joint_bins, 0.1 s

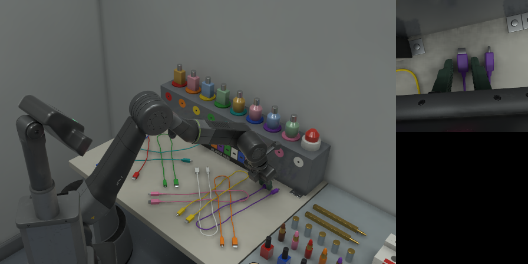R joints 73 47 63 7 47 -15, 212 -675 15, 20 -36 -91, -88 -47 0, 27. Torso joints 333. Base. Camera -969 -167 1068, 81 -18 -55, -20 -98 2

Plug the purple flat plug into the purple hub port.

128 128 128 128 128 128 0 128 128 128 128
